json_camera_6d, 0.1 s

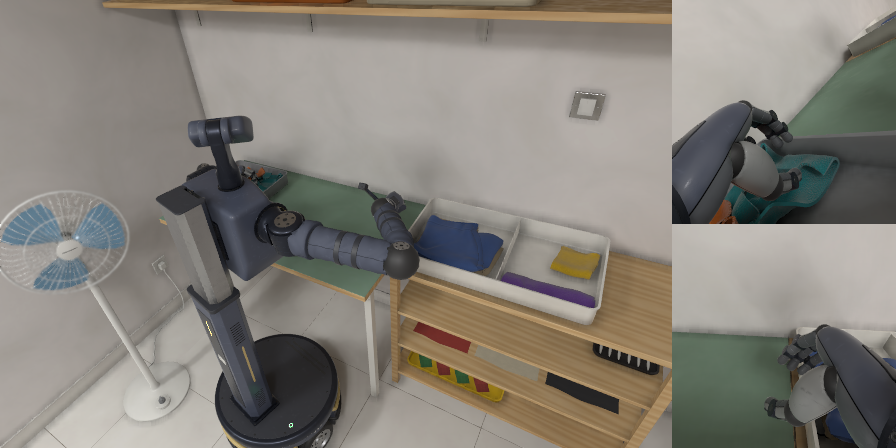R 179 -57 1561, -17 32 93, 72 -61 34, 44, tips 15 17 124, 21 76 126, 4 76 125, -13 77 122, -28 78 109. L -404 -190 2033, 66 58 47, -74 62 26, 34, tips 15 -23 124, 23 -71 125, 6 -72 125, -10 -41 65, -21 -39 59. Base. Camera 1880, -9 -79 -60
{"right": {"position": [0.179, -0.057, 1.561], "rotation": [-0.676, -0.725, 0.132, 0.718, -0.608, 0.340], "gripper": 0.044, "thumb": [0.015, 0.017, 0.124], "index": [0.021, 0.076, 0.126], "middle": [0.004, 0.076, 0.125], "ring": [-0.013, 0.077, 0.122], "little": [-0.028, 0.078, 0.109]}, "left": {"position": [-0.404, -0.190, 2.033], "rotation": [0.144, 0.521, -0.841, -0.737, 0.624, 0.260], "gripper": 0.034, "thumb": [0.015, -0.023, 0.124], "index": [0.023, -0.071, 0.125], "middle": [0.006, -0.072, 0.125], "ring": [-0.010, -0.041, 0.065], "little": [-0.021, -0.039, 0.059]}, "base": [0.000, 0.000, 0.000]}

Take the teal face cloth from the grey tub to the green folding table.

{"right": {"position": [0.179, -0.057, 1.561], "rotation": [-0.676, -0.725, 0.132, 0.718, -0.608, 0.340], "gripper": 0.044, "thumb": [0.015, 0.017, 0.125], "index": [0.021, 0.076, 0.126], "middle": [0.004, 0.076, 0.126], "ring": [-0.013, 0.076, 0.122], "little": [-0.028, 0.078, 0.109]}, "left": {"position": [-0.393, -0.184, 2.044], "rotation": [0.057, 0.533, -0.844, -0.743, 0.587, 0.321], "gripper": 0.023, "thumb": [0.016, -0.033, 0.122], "index": [0.023, -0.064, 0.124], "middle": [0.006, -0.066, 0.123], "ring": [-0.010, -0.041, 0.064], "little": [-0.021, -0.040, 0.058]}, "base": [0.000, 0.000, 0.000]}
